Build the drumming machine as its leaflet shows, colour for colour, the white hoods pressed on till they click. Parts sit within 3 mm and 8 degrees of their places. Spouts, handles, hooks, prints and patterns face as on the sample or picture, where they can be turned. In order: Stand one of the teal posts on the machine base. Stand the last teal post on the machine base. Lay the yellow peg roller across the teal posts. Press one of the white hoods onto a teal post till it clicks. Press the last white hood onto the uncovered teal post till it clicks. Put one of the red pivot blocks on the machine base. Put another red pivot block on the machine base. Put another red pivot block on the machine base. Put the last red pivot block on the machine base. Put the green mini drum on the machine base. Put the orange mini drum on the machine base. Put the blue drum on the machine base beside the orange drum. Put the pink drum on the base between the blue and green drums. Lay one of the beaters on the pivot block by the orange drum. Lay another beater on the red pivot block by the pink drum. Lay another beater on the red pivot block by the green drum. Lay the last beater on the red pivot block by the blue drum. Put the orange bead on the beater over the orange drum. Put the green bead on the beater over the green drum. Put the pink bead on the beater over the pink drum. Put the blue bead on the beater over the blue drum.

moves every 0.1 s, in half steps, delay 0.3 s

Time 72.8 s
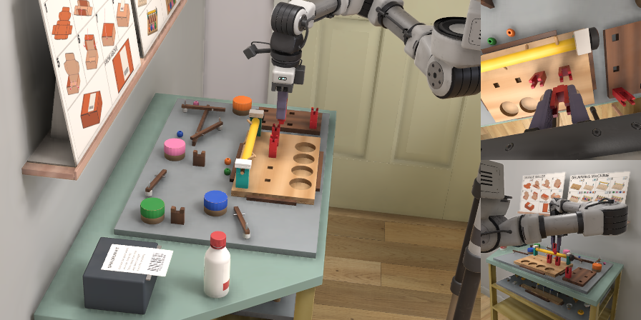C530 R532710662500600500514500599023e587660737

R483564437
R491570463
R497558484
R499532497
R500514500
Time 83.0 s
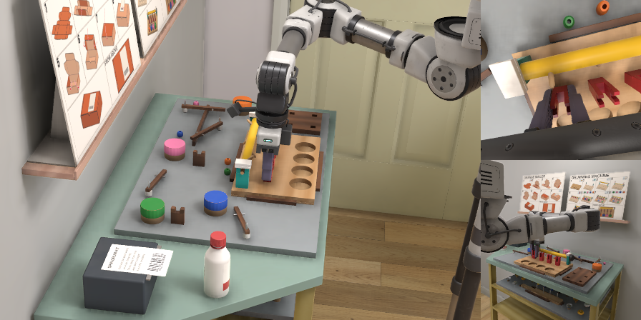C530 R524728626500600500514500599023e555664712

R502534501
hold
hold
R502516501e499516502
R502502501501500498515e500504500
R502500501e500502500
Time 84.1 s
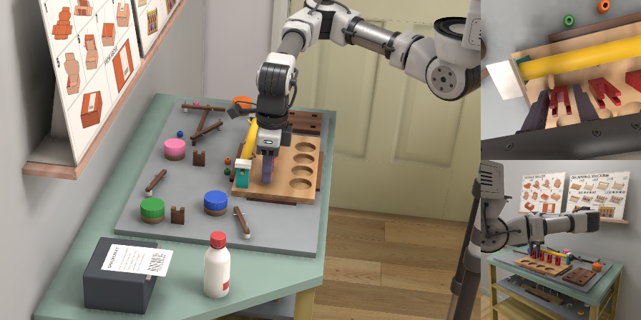C530 R525729626500600500514500599038e555665712

R500430500
R493422496500502500525
R466438481
R436464464499506502500
R411488450501508503500
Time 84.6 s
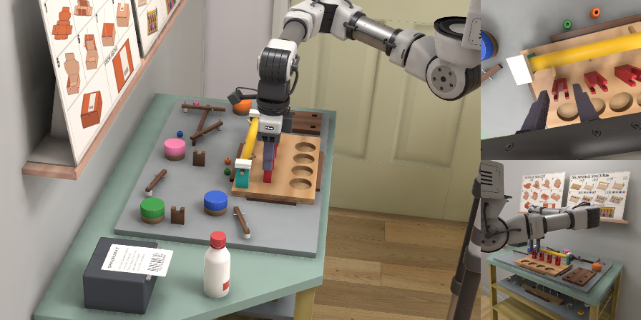C530 R524719626500600500514500599038e556661712

R401500444501512504500
R397508441500514506500
R397512441500516506500
R395514440502516507500
R395514440502516507500
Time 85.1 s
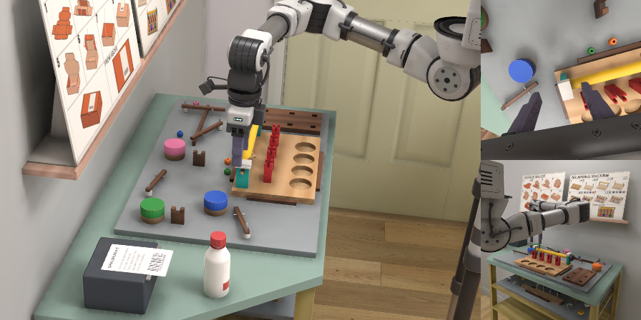C530 R506712615498600500520500598063e548657699

R395516442502514507500
R397520443502514507500
R401528444502512507500
R410532447500510506500
R434536464
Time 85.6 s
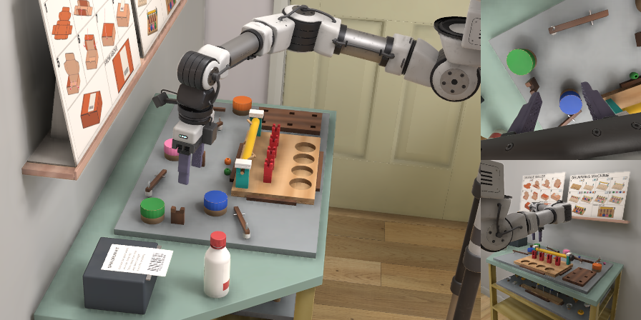C530 R480715601494600502533500594063e539659675

R465534480
R485524495501502503500
hold
hold
hold
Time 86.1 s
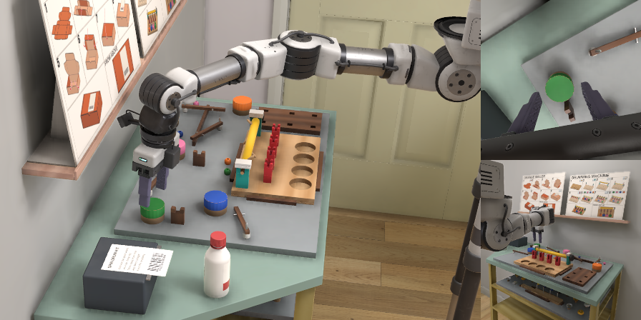C530 R464722591491600503538500592063e536665651

hold
R501530498
R501554496499500502500
R503552497
R500522500
R500504500
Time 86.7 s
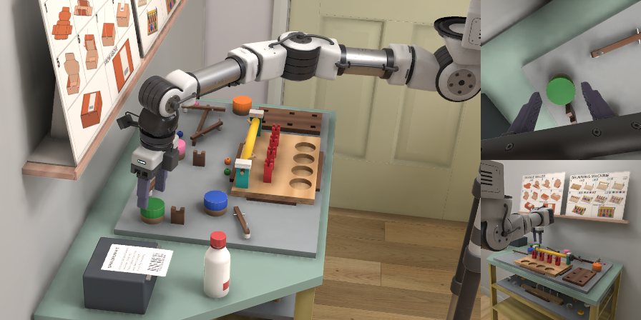C530 R463724591490599504539500592063e536666650

hold
hold
R500500500500500500494
hold
hold
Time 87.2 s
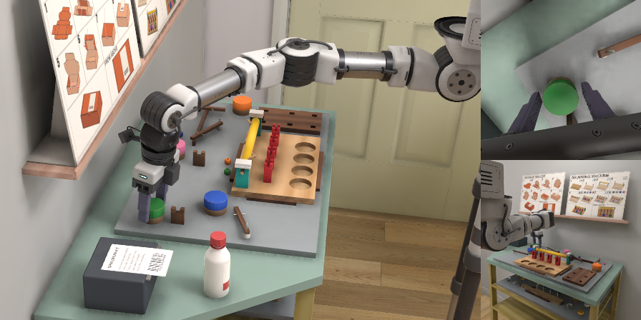C530 R464731591489599504539501592063e536669651

hold
R500500500500500500494
hold
R500500500500500500494
hold
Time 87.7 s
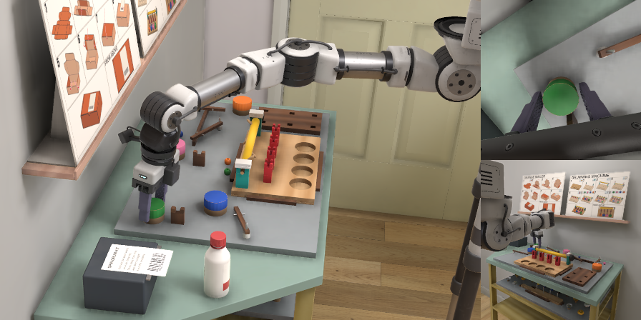C530 R464731591489599504539501592052e536669651

R500500500500500500494
hold
R500498500500500500494
R500480500
R504456501
R512424508
R523406520500504500500
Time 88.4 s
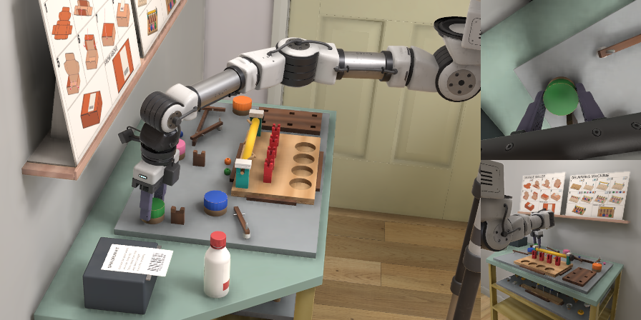C530 R464731591489599504539501592046e536669651

R544412540500508500500
R563434557500510500500
R578460570500512500500
R584476576501516498500
R588490577501520498500
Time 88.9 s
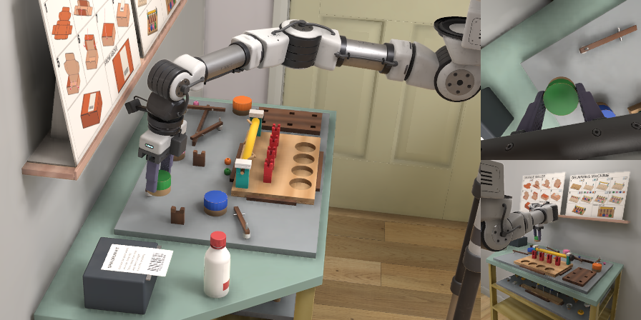C530 R468714594489599504541501591046e537660659

R588498577501522498500
R588502579501522498500
R588502579501524498500e546494597
R588504577501524498500
R588504577499526497500
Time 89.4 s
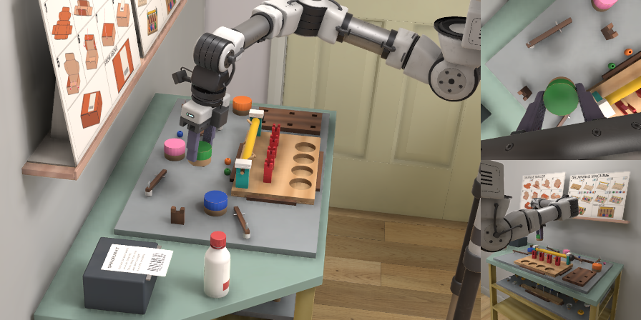C530 R489708613489599505554501584046e544653687

R588504579499526497500
R588502579500526500500
R588504577501524498500
R588504577501524498500
R588506577501524498500
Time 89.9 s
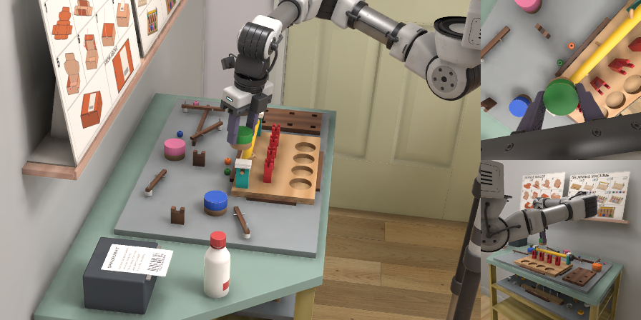C530 R511708633491599507570502571046e557651710

R588510577500522500500
R586522577498520499500
R579536572498516499500
R567558560501514498500
R550574546501510498500
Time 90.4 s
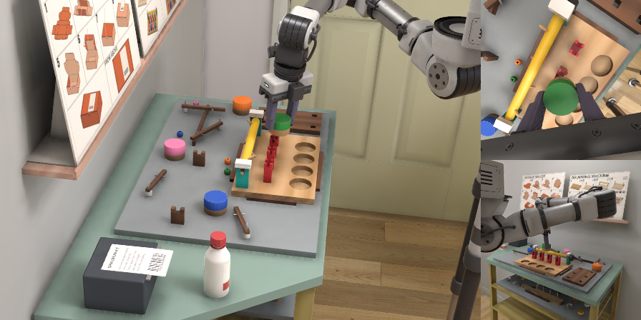C530 R533709652492599509583502556046e577649728

R529568526501508498500
R513550513
R501526503
hold
hold
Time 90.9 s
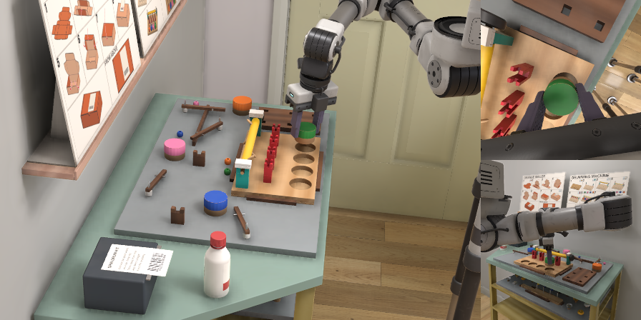C530 R548723665494599509589501546046e595656739

hold
R503500499498500499500
R503502499497500497500
R503508499
R500514500
R500518500
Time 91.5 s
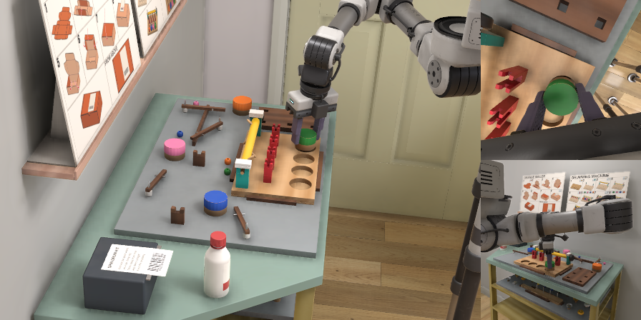C530 R548726666495600508589501546046e595657740

R500518500
hold
R500504500
hold
hold
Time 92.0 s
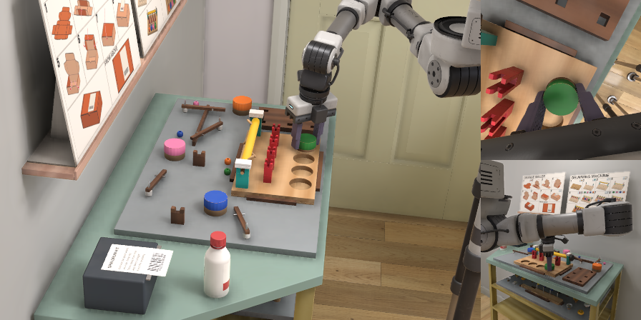C530 R548730666496600508589500546046e595659740

R500500500500500500511
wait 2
R500496500
R500476500
R499452504
R491426516498500499500
R476414534498498499506
R457428560497494497500
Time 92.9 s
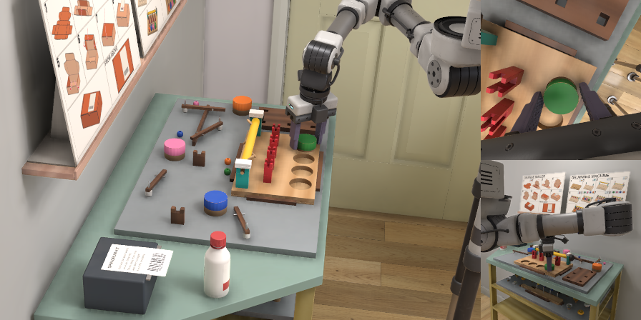C530 R548728666495600508589500546057e595659740

R442456580497492497500
R432486591497490497500
R429502594496490499500
R429512594497490497500
R431518595495490496500
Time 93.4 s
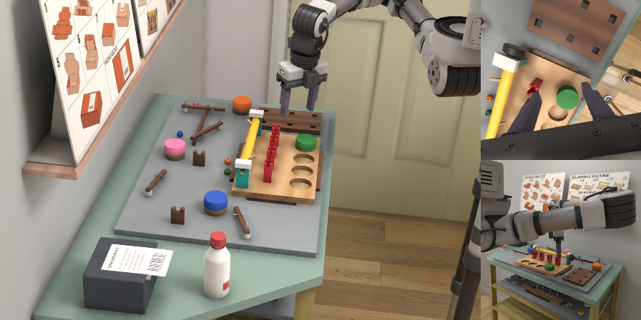C530 R540712676497600506587500549063e602654741

R429524593497490497500
R429526593496490499500
R433530588496490499500
R440536581
R456538557500496500500
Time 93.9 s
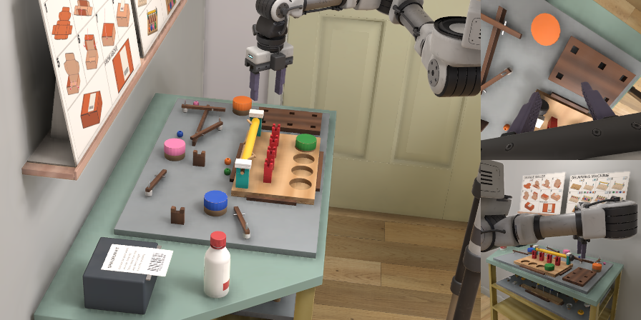C530 R523714700499600501583500556063e603660743

R475536532
R491522510
R497510503
hold
hold
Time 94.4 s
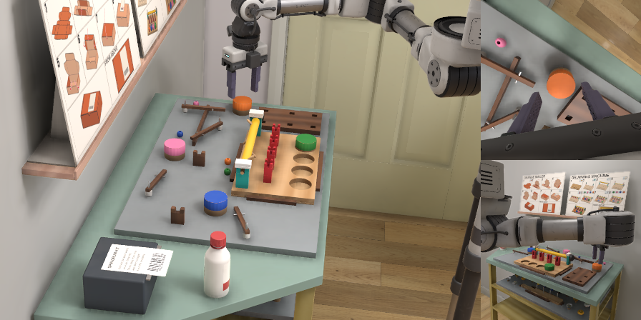C530 R510723716500600499580500560063e597666742

hold
R503526499
R503550499e503532503
R502548501
R500522500
R500504500
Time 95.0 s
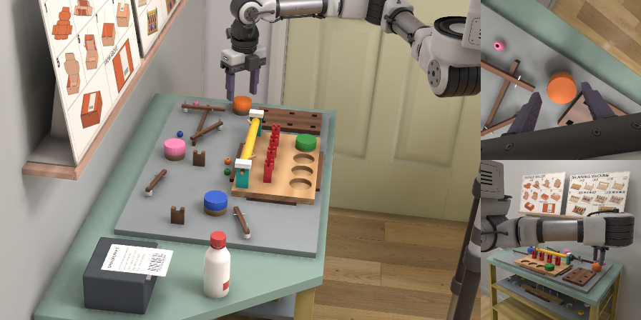C530 R510725717500600500580500560063e597667742

hold
R500502500500500500494
hold
hold
hold
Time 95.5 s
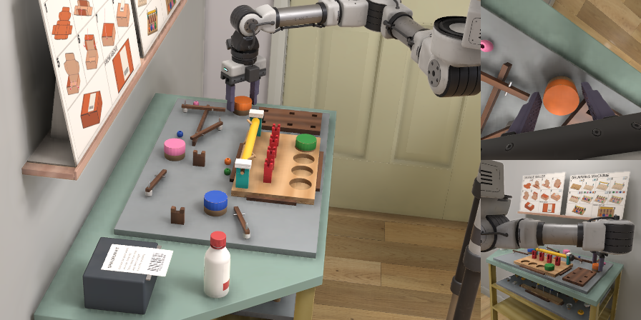C530 R510731717500600500580500560063e598671742

R500500500500500500494
hold
R500500500500500500494
hold
R500500500500500500494
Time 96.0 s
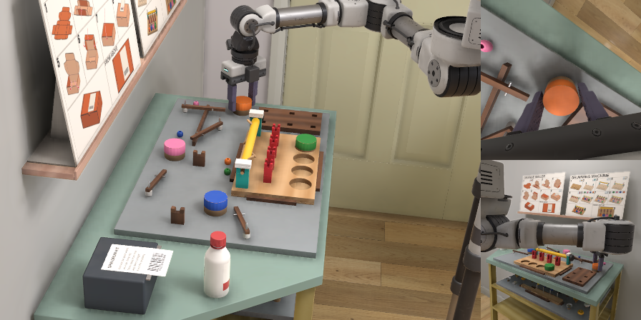C530 R510732717500600500580500560053e598671742

hold
R500496500500500500494
R500478500
R501456498
R506426489
R511408474
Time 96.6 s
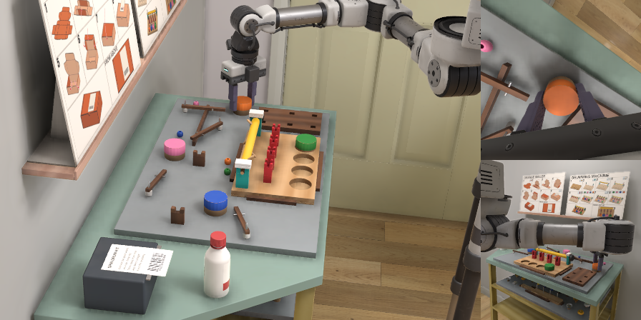C530 R510731717500600500580500560046e598671742

R519414447500502500500
R526434422
R534458404500504500500
R534474396500504500500
R538490392500506500500
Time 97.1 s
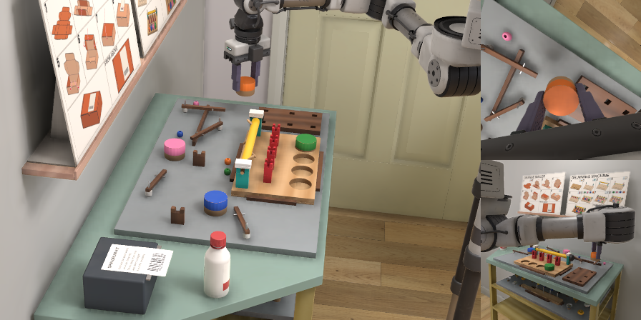C530 R512714712499600500580501560046e598662742

R536498392498506499500
R536502392498506499500
R538500392498506499500
R538500390500506500500
R536500390500508500500
